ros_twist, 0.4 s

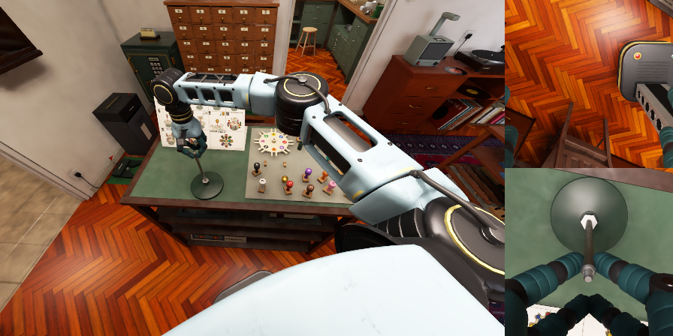R 565 -29 198, -1 0 -100, 31 95 0, 3, tips 19 -10 130, 19 10 131, -19 5 130, -19 -5 129. L 292 450 398, 0 0 -100, 0 -100 0, 112, tips 19 66 131, 19 -66 131, -19 -66 131, -19 66 131. Base. Head -26 52. Camera 121 -30 622, 55 -27 -79, -44 -90 0

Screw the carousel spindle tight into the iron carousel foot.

right_twist: {linear: {x: -0.029, y: -0.022, z: 0.000}, angular: {x: -0.01, y: -0.01, z: -2.02}}
right_gripper: {position: 0.000}
right_thumb: {thumb_x: 0.000, thumb_y: 0.000, thumb_z: 0.000}
right_index: {index_x: 0.000, index_y: 0.000, index_z: 0.000}
right_middle: {middle_x: 0.000, middle_y: 0.000, middle_z: 0.000}
right_ring: {ring_x: 0.000, ring_y: 0.000, ring_z: 0.000}
left_twist: {linear: {x: 0.000, y: 0.000, z: 0.000}, angular: {x: 0.00, y: 0.00, z: 0.00}}
left_gripper: {position: 0.112}
left_thumb: {thumb_x: 0.000, thumb_y: 0.000, thumb_z: 0.000}
left_index: {index_x: 0.000, index_y: 0.000, index_z: 0.000}
left_middle: {middle_x: 0.000, middle_y: 0.000, middle_z: 0.000}
left_ring: {ring_x: 0.000, ring_y: 0.000, ring_z: 0.000}
cmd_vel: {linear: {x: 0.000, y: 0.000}, angular: {z: 0.000}}
head: {pan: 0.00, tilt: 0.00}
